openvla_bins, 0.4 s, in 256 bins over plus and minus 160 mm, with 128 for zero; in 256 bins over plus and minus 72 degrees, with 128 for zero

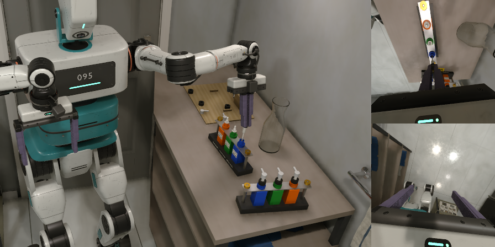R -378 84 1242, -10 81 58, -87 22 -45, 128. L 213 -2 1567, 3 95 32, 90 -16 39, 7. Base. Camera 1088, 10 -81 -58

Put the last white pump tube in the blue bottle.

128 128 128 128 128 128 255 125 152 145 128 128 128 10 128 128 128
